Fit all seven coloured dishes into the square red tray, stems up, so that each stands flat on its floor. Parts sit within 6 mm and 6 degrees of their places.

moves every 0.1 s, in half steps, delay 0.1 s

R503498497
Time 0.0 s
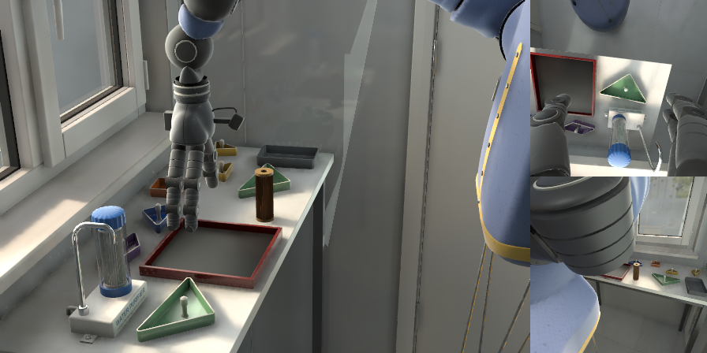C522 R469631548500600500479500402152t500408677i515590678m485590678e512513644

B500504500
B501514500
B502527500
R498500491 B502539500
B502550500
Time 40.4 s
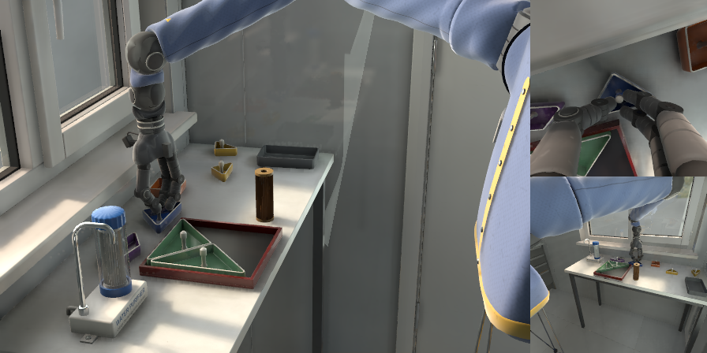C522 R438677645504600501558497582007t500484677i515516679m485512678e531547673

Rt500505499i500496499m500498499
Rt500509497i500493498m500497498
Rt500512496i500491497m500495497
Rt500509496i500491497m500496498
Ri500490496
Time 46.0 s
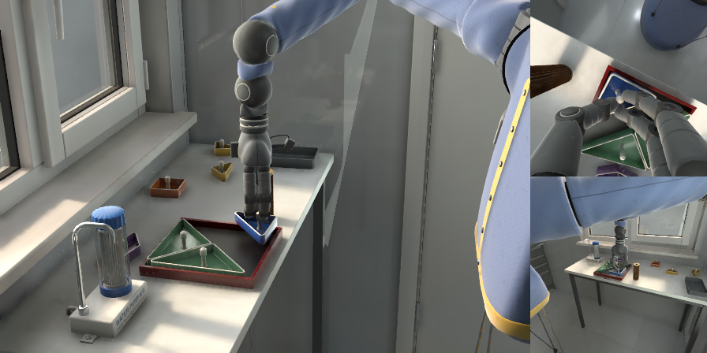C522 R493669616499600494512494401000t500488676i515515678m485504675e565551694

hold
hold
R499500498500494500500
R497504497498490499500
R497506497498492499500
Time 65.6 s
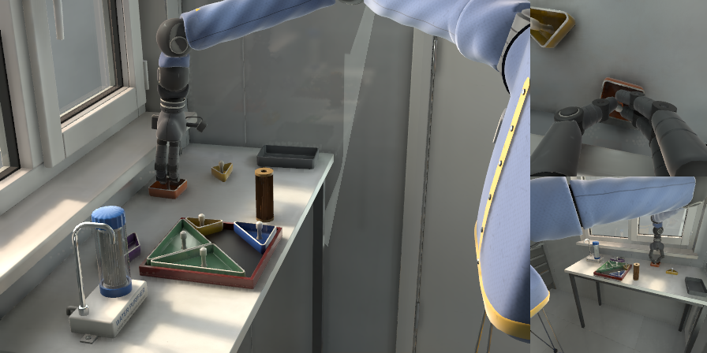C522 R439677689490599506487505401000t500487676i515504675m485514678e551556688

R529446488
R539426474499494502500e537468515
R542420456498488501500
R542442435498480501500
R541472418498474499500
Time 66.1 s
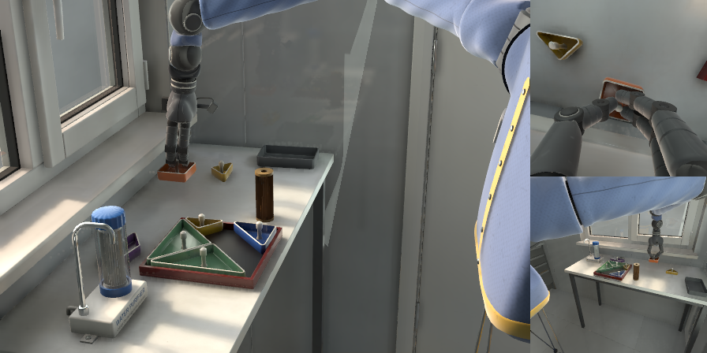C522 R447662682488599505493504400000t500487676i515504675m485514678e560549692

R541494412498472499500
R539496409498472499500e517498507
R541498410498470501500e517498507
R542496408498470501500e513500506
R542498408498472501500e509504505
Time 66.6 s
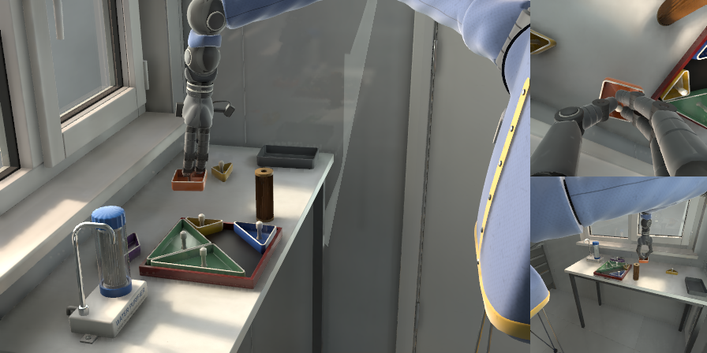C522 R457661659486599501519504402000t500487676i515504675m485514678e566547695

R539496409498472499500e500500500
R539496409498472499500e498500499
R539496409498472499500e496500499
R541498410498472499500e491500495
R539498411498472499500e484498491
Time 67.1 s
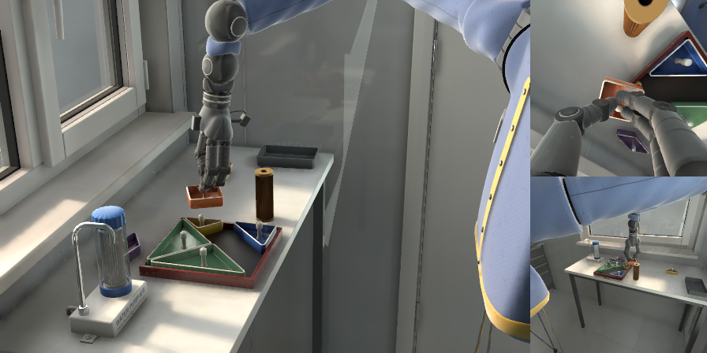C522 R468661636486599497543504410000t500487676i515504675m485514678e567546695

R536502413498470499500e483500493
R535510418498472499500e479506492
R525522445499482498500e481512494
R512528472e485514495
R505520489498498499500t500506498m500489496
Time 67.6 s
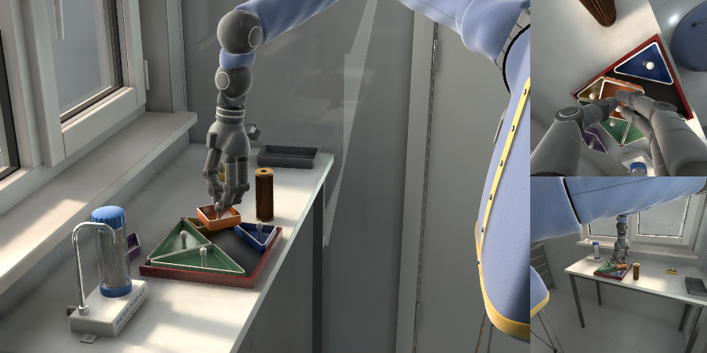C522 R475664617487599494561503421000t500487676i515504675m485514678e561546692

hold
hold
hold
R501496498500498500500
R500500500499492496500
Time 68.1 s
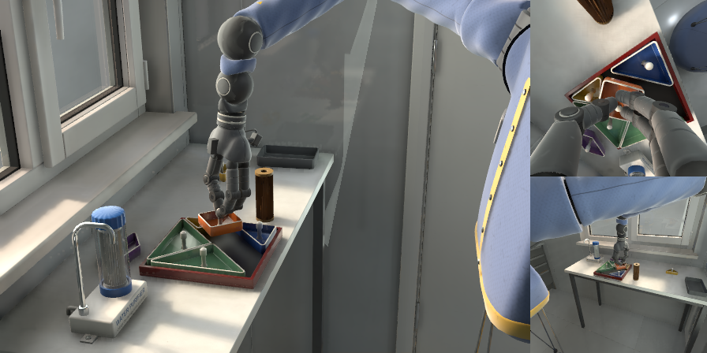C522 R476666616487599493562502421000t500487676i515504675m485514678e561547692

R502504501498486493500
R502506501
R502508499501496498500
R501508498
R501508498500500500500
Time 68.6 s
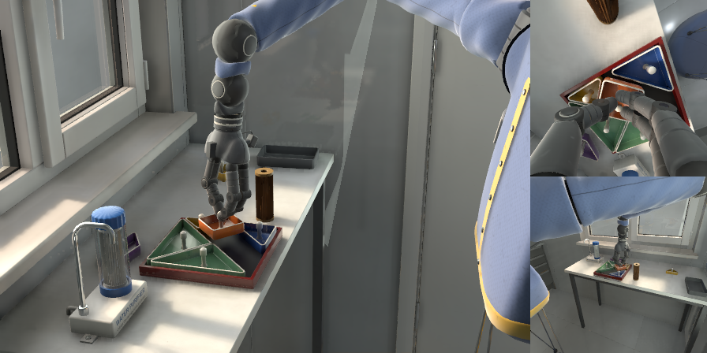C522 R476668617492599492567499426000t500487676i515504675m485514678e559548691

R502508499
R502508499500502500500
R502508499500504500500
R501508498
R500508500499502502500
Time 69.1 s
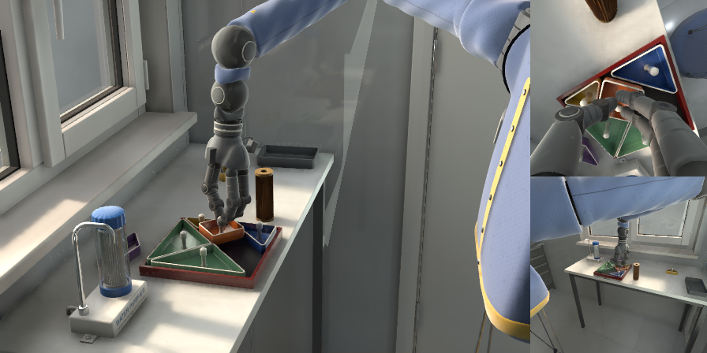C522 R476672617492599491566499425000t500487676i515504675m485514678e559550691

R500508500499502502500
R502508499500502500500
R503506497
R501502496
R501498498
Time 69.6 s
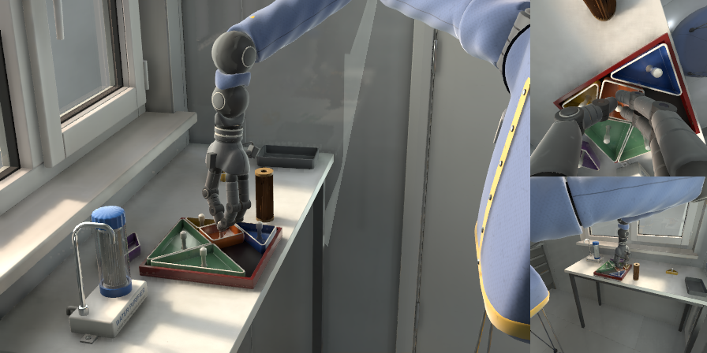C522 R476674617491599491565499424000t500487676i515504675m485514678e558551692

hold
hold
Rt500506498
Rt500503499m500495498
Rt500499500m500501500
Rt500498500i500502500m500502500
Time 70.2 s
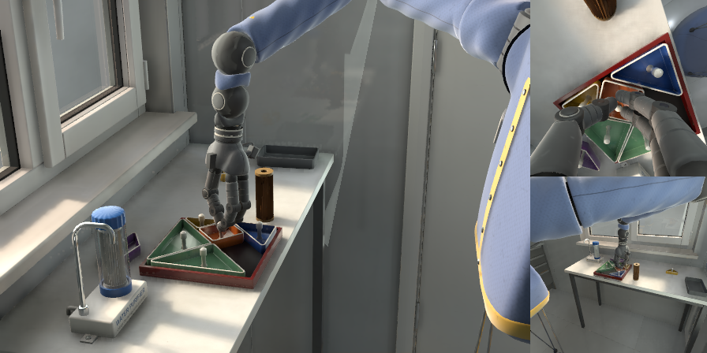C522 R476674617491599491565499424000t500487677i515504675m485514679e558552692

Rt500497500i500504500m500503500
Rt500496499i500505500m500503499
Rt500492500i500513502m500507500
Rt500494500i500513502m500505500
Ri500511502
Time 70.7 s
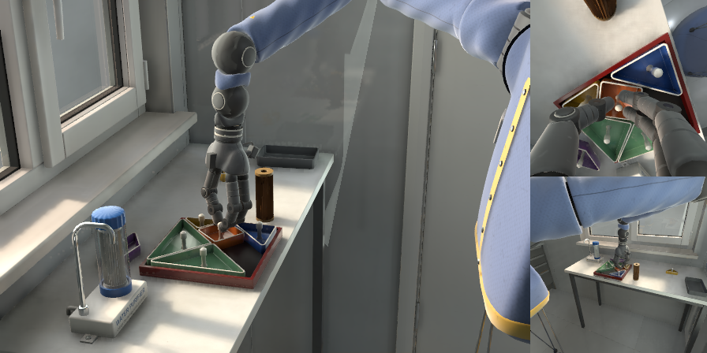C522 R476674617491599491565499424013t500480676i515512676m485520678e558551692

Ri500506501
Rt500499500i500503501
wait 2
R502496499i500501500
R501492498
R499476498502504501500
R495456494502508501500e501478496
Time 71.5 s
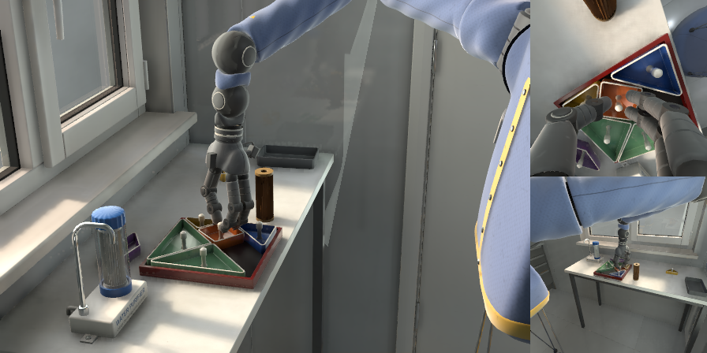C522 R476674617491599491565499424022t500477677i515521678m485522679e559551692

R470454487501516498500e478474483
R433468478501526496500e440482463
R409486471502534494500e413490447
R400494471502534494500
R402496471502534494500
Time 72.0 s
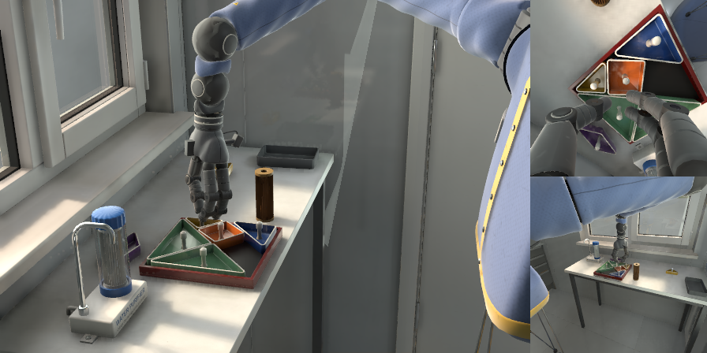C522 R464666614492599494550498413022t500477677i515521678m485522679e548546684

R405496470503534497500
R405496470503534497500e419506434
R405496470501534496500e422506431
R407498470501534496500e425512430
R409498471501534496500e431516431
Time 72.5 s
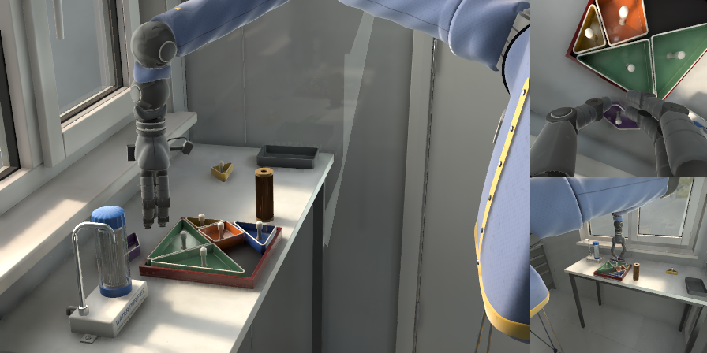C522 R437666607496600496520497402022t500477677i515521678m485522679e526546667

R425504478501534498500e444524444
R452512486500534500500e466526467
R479512494501524502500
hold
R501498498
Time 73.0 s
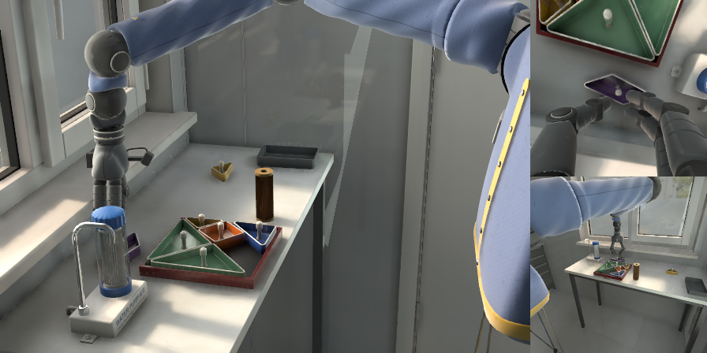C522 R421669602498600497492497400022t500477677i515521678m485522679e513550655

R501496498499500502500
R501498498t500502500i500498500m500497499
R502510499500500500500t500505500i500495500m500494499
R504526499
R504534499t500505500i500495500m500495500
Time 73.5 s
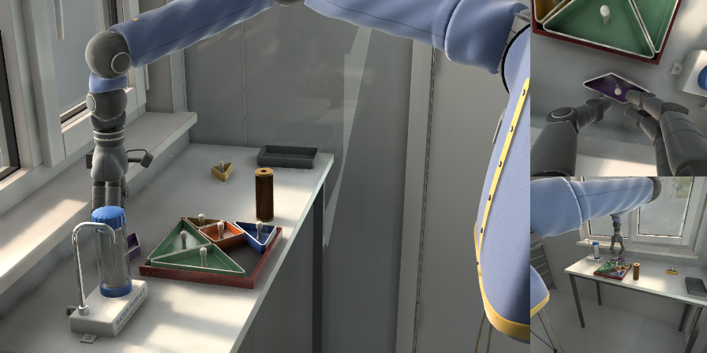C522 R420669602497600497491497400018t500479677i515520678m485520678e513551655

R502530499t500505500i500495500m500496500
R501516498t500505500i500495500m500496500
Rt500505500i500495500m500495500
R501498498t500499500i500500499
Rt500499499i500501499m500496500
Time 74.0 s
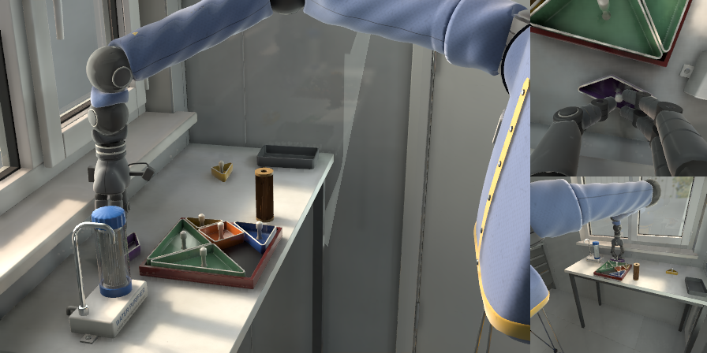C522 R421676602498600497491497400006t500485677i515514679m485513678e513555655

Rm500495500
Rt500505499i500496500m500499500
Rt500508498i500493499m500497499
Rt500511496i500490497m500496497
hold
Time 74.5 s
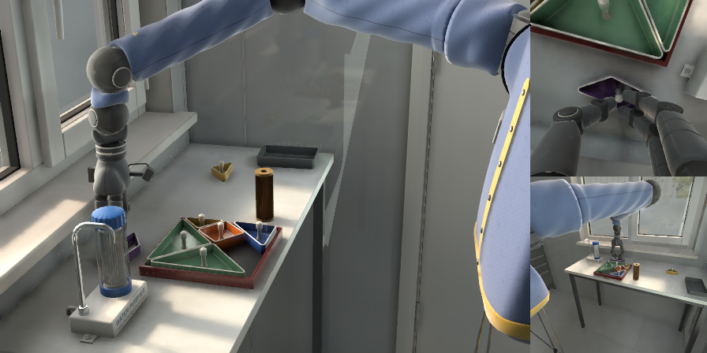C522 R421676602497600497491497400003t500486676i515515679m485508678e513555655

Rt500509496i500490496m500496498
hold
Rt500508497m500499500
R502496499
R502476499
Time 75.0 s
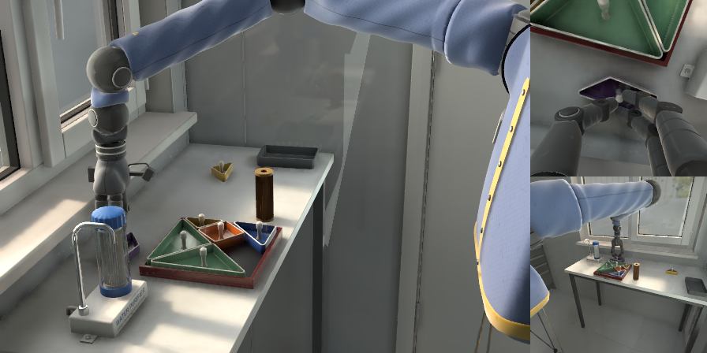C522 R421676602497600497491497400000t500488676i515514678m485504675e513555655

R503448497
R519426493500498500500e513460506
R547420491501496498500e526446516
R575438487499494498500e537438523
R597470483499494498500e546458536
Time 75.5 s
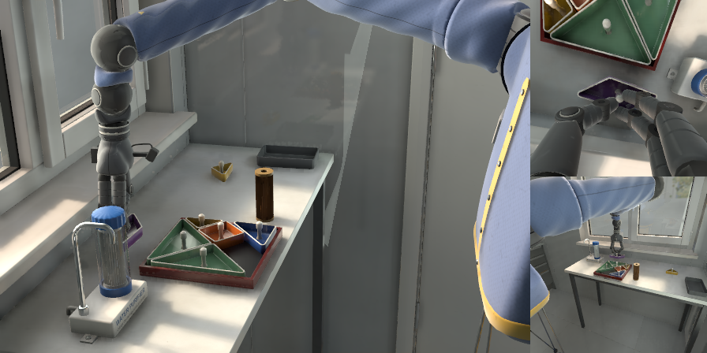C522 R425664602497600497492497400000t500488676i515515679m485504675e517547658

R608492480499492496500e546484543
R612498481497492495500e545500545
R611498478497492495500e545502545
R611498478497492497500i500489496e546504543
R611498477499492498500e543504538
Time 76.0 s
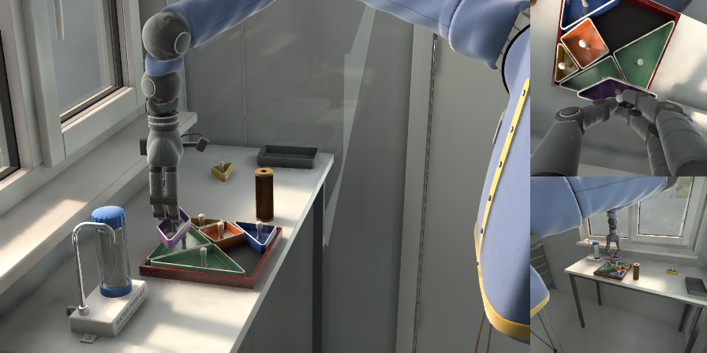C522 R452660597499600496499496400000t500488676i515515679m485504675e529540669

R613498479499492496500e540508535
R611500478499492496500e540506535
R606506479499492498500e538508532
R582518485499494498500
R549530489
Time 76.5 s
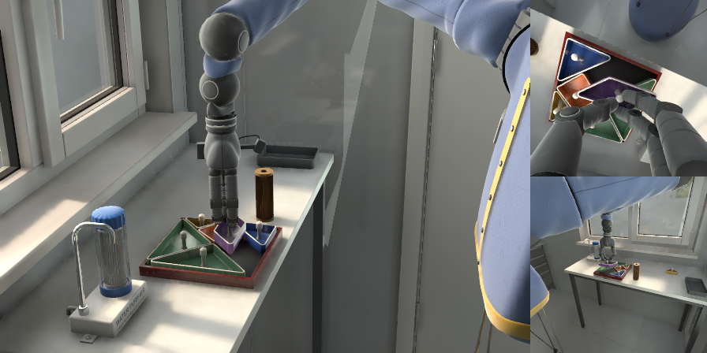C522 R481661592500600495506495400000t500488676i515515679m485504675e541540678

R521526494
R507512496
hold
hold
hold
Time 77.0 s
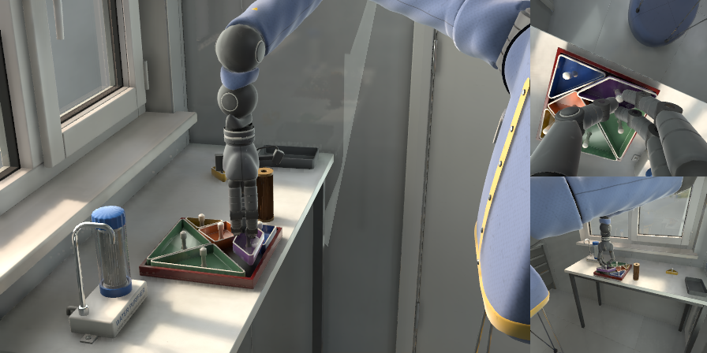C522 R487666591502600495507494400000t500488676i515515679m485504675e542544680

R499500498498502499500
R495504496495504496500t500507498i500488495
R495506496495504496500
R499508498
R501508498499502502500
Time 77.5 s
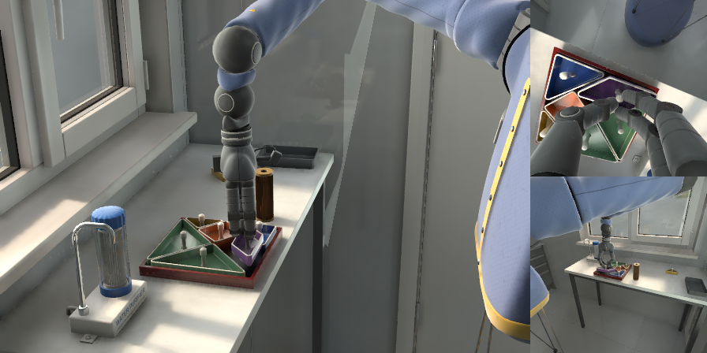C522 R487667591503600492505492400000t500488676i515515679m485504675e542545680

R503508497
R503508497
R501508496
R501508496
R503508497500498500500
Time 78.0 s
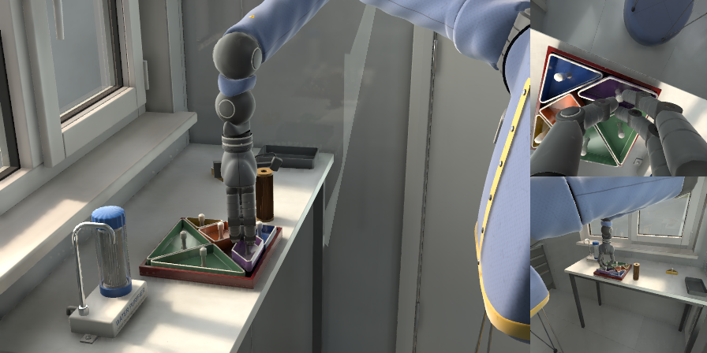C522 R487670590502600491504491400000t500488676i515515679m485504675e541548681

R503508497
R503508497
R503508497e497504497
R503508497
R501504496
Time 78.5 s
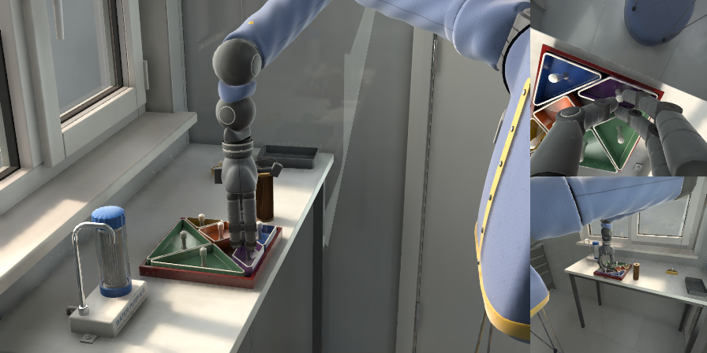C522 R487673590503600491505491401000t500488676i515515679m485504675e541549680

R502502499
hold
hold
hold
R501498496t500505498i500491497
R501498496502500501500t500501499i500497499
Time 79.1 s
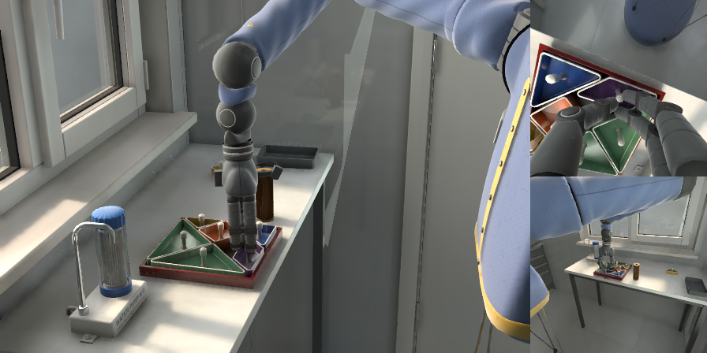C522 R487674590503600491505491401000t500488676i515515679m485504675e540549680

Rt500499500i500501500m500501500
R501496498502500499500t500498500i500502500m500503500
R501494498502500499500t500497500i500503500m500504500
R501488498502500501500t500495500i500504500m500507501
R501468504t500491500i500508499m500513502
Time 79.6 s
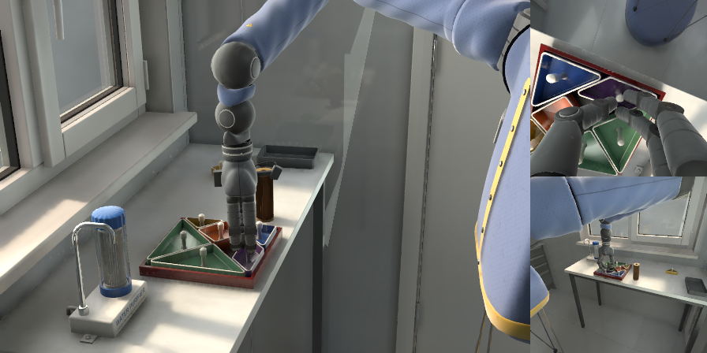C522 R487674590503600493505493400003t500486677i515517679m485506675e539549679

R499452516i500505499m500512502
R494458548502504501500i500502499m500510501
R488478582501506502500i500499500m500505501e558496536
R485492600501506502500m500503501e567502543
R486496604503504503500e565504540
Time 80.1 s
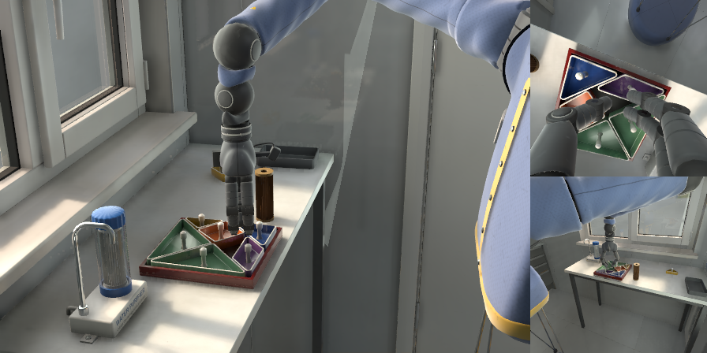C522 R485666600502600494503494400021t500477677i515523678m485520677e548545684

R486498602503504503500
R485496600503506503500
R485496600503506503500
R484496602505506504500e546506522
R484496604e542504519
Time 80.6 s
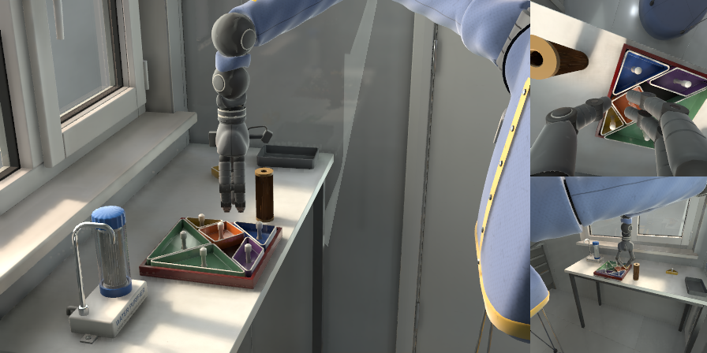C522 R481666628499600495499495400022t500477677i515522678m485521678e564548694

R484494602503504503500e540510518
R486496602504506501500e535512517
R484496602504506501500e528508512
R484496602502506501500e521506508
R484496602502506501500
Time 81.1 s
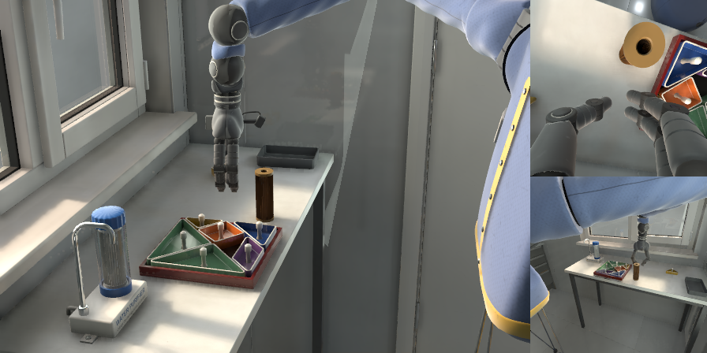C522 R477666653498600496494496400022t500477677i515522678m485521678e574549698

R484496602502506501500
R485498600502506501500
R484496602e505508504
R484496602502504501500e498502499
R484494602504506501500e490502497
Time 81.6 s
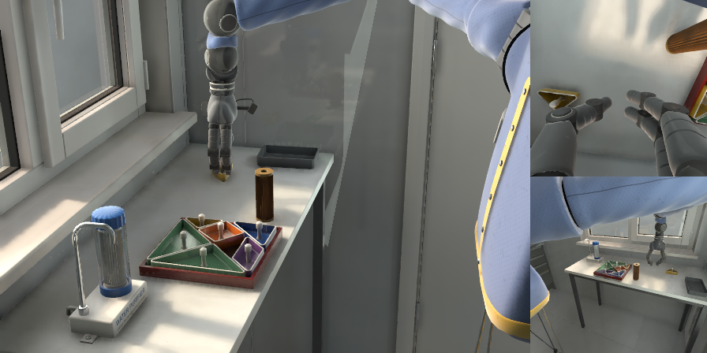C522 R473666684498600496489496401022t500477677i515522678m485521678e578551700

R485496600504506501500e485504495
R484496597502506501500e479506494
R485498592502506501500e473508492
R490506568e477510493
R494512542504504501500e481510494
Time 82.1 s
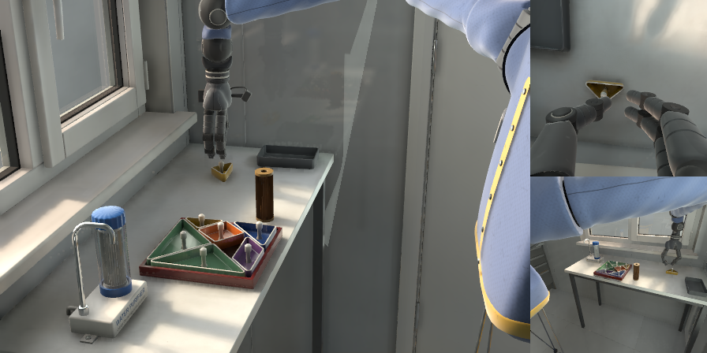C522 R468666710498600496484496401022t500477677i515522678m485521678e575551699

R499508518
R501498502502502501500
R501496496
hold
R501500496t500504500i500495500m500495500
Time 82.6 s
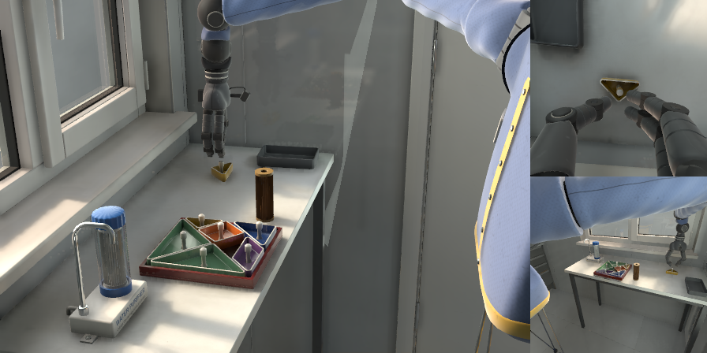C522 R468668717497600497482497402022t500477677i515522678m485521678e573552698

R502514494t500505500
R502528492t500505500i500494500m500495500
R502532494t500505500i500494500m500494500
R501526496t500505500i500494500m500495500
R503514497t500505500i500494500m500494500
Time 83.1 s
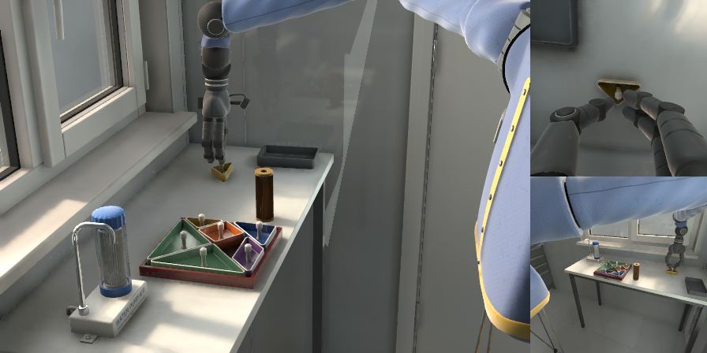C522 R468674716498600498482497402011t500482677i515516678m485516678e572554698

Rt500501500i500499500m500494500
Rt500499500m500494500
Rt500503499i500496498m500499499
Rt500508497i500492497m500498498
R501496498t500511496i500490497m500496497
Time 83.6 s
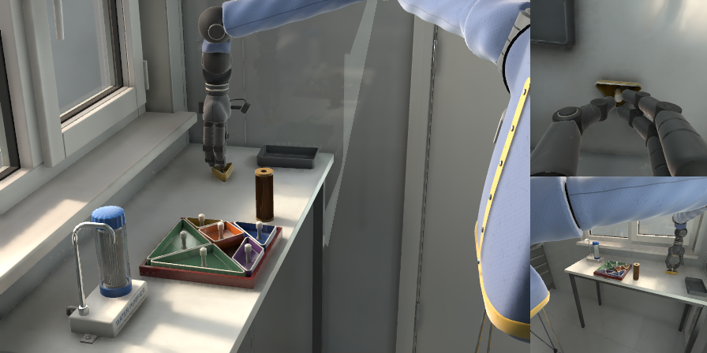C522 R468676716497600498482497402004t500484677i515514679m485508678e572556698

R501496498i500490497
Rt500509496i500489496
Rm500498499
hold
hold
